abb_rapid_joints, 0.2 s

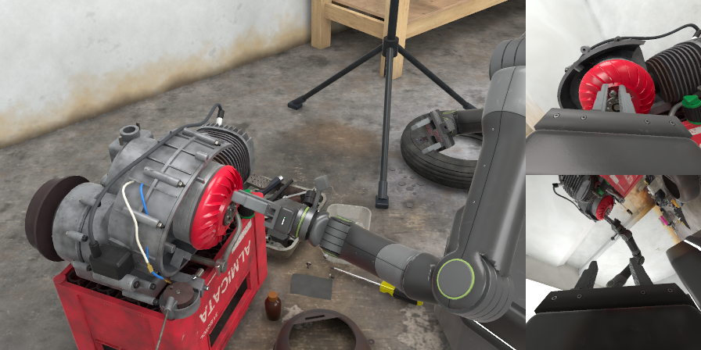R joints 26 3 37 102 -105 -165, 456 -36 315, -21 95 23, -67 3 -74, 58. L joints -25 43 102 -87 -41 97, 416 573 443, 85 48 19, 51 -68 -52, 19. Torso joints 229. Camera -332 1043 1117, 67 -47 -58, -60 -80 -4
T_ROB_R: MoveAbsJ [25.5,3.2,37.2,102.1,-105.1,-165.3], vmax, fine, tool0;
T_ROB_R: g_MoveTo 58.3;
T_ROB_L: MoveAbsJ [-25.0,43.2,102.2,-86.7,-41.3,97.3], vmax, fine, tool0;
T_ROB_L: g_MoveTo 18.7;
Set_torso [228.9];

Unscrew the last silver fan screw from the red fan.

T_ROB_L: MoveAbsJ [-24.6,42.5,101.9,-87.6,-41.4,80.9], vmax, fine, tool0;
T_ROB_L: g_MoveTo 7.7;
